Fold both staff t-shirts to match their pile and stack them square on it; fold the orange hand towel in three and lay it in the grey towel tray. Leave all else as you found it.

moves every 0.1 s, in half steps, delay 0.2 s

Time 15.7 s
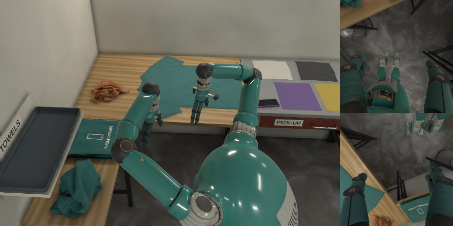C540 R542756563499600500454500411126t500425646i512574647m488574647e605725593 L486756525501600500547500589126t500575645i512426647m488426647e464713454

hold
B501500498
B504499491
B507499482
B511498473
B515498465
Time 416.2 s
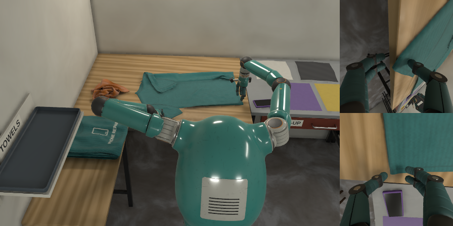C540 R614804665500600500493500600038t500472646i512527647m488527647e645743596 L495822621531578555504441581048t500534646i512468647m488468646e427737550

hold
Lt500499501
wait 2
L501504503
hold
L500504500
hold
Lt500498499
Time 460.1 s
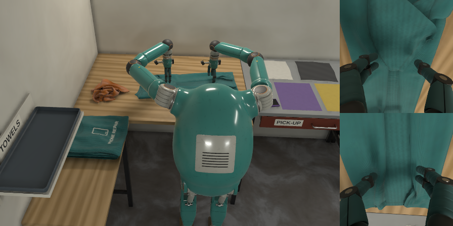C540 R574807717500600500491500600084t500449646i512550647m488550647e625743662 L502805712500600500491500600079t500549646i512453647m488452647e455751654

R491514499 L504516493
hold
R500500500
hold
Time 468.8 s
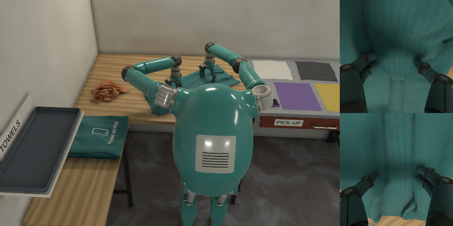C540 R570814727500600500438500578085t500449646i512550647m488550646e606751662 L516815683500600500438500579080t500549645i512452647m488452646e449757649

R499504504498488499500 L518504483500490500500i500499500
R499504504498490499500m500501501 L517504485502490501500
R501504503498490499500 L517504485501490503500
R499504502500490500500 L516504487500492500500m500499501
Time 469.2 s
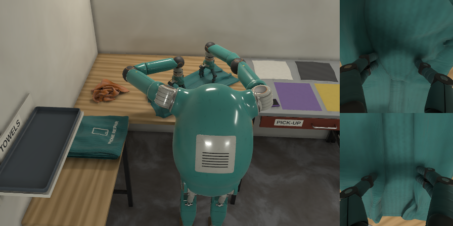C540 R570814728500600499433500574085t500449646i512550647m488551646e602752661 L519815680500600500433500574080t500549646i512453647m488452646e450758650

R499504502501492498500 L512504489500494500500
Ri500501500 L507504493500496500500
R498504499498498499500
Li500497500
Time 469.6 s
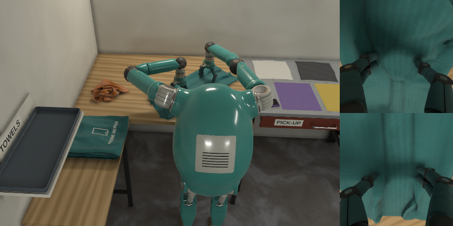C540 R570814728500600500429500570085t500449646i512551647m488551647e602752661 L521815678500600500429500571079t500549646i512453647m488452647e452759651

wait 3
Rm500501500
Ri500501499m500500501
Rm500499500 Lt500499500i500497500
Rm500500499
Ri500501500m500500499 Lt500499500m500498500
Lt500500499
Li500497500
Rm500500501
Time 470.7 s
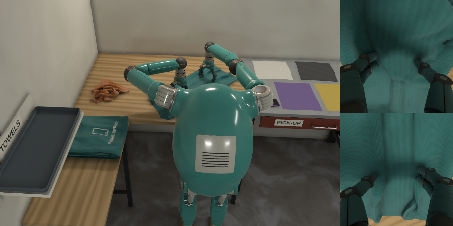C540 R570814728500600500429500570085t500449646i512551646m488551647e600752661 L521815678500600500429500571080t500549645i512452646m488452647e452759651

hold
Ri500500501
Rt500500499 Lt500500501
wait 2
Lm500499499
Rt500500501
hold
Lm500499500
hold
Li500498500
hold
Lm500500501
hold
Rm500501500 Lt500499499
Ri500501500
hold
R501504498498498499500 L505504496500498500500
R503504499498496499500 L512504493500496500500
R503504499498494499500 L517504489500494500500
R503506499500492500500 L519504489502492501500t500500501
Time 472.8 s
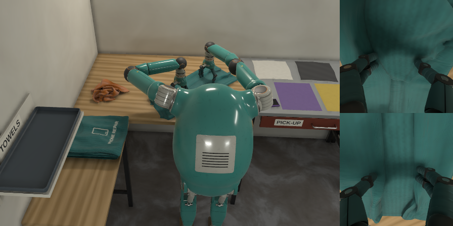C540 R570814729500600500428500569085t500448646i512551647m488551647e600752661 L522815677500600500428500569079t500549645i512452646m488452647e452759651

R504504501500492500500 L519504489501492503500
R504504501498492499500 L519504489499492502500t500501501
R504504501498492499500 L520504487500492500500m500498500
R503504499498490499500 L520504487500492500500
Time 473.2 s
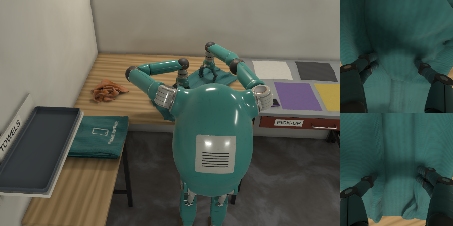C540 R570814729500600500424500565086t500448646i512552647m488551647e601752661 L526815675500600500424500565079t500549646i512452646m488453647e455760653

R504506501498490499500i500499501 L523504487500490500500
R504504501498490499500 L526504486500490500500
R503504499498490499500t500500499i500498500 L526504486500490500500t500499500
R503506499498490499500i500499500m500499500 L526504486500490500500
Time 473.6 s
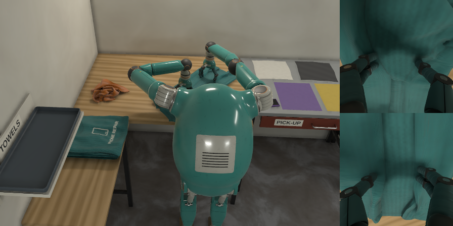C540 R571814729500600500420500560086t500448646i512552647m488551647e599752660 L531815672500600500420500560080t500550646i512452646m488453647e458761655

R506504499498488499500t500503500i500498500m500497500 L526504486502490501500
R506504499499488497500t500507500i500495500m500494500 L526504486501488503500
R504506498501488498500t500507501 L527504484499488502500m500497500
R504504498500488500500t500504500i500496500m500496500 L530504484500488500500i500499501
